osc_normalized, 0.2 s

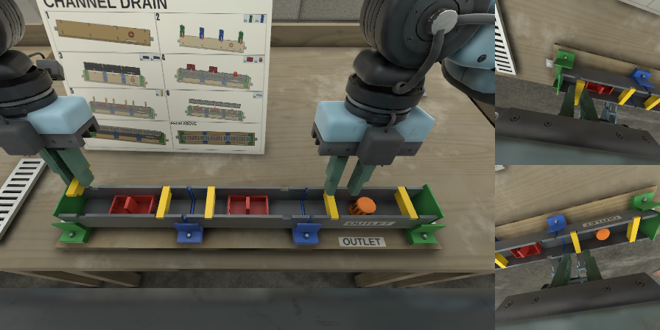R 360 -139 131, -26 0 -97, 0 -100 0, 24. L 380 261 123, -26 0 -97, 0 -100 0, 11. Base. Head 0 56. Camera 205 0 415, 56 0 -83, 0 -100 0

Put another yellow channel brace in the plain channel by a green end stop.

[0.000, 0.000, 0.000, 0.000, 0.000, 0.000, 0.56, -0.069, 0.008, -0.050, 0.000, 0.001, 0.014, 0.87, 0.000, 0.000, 0.000, 0.000, 0.000]
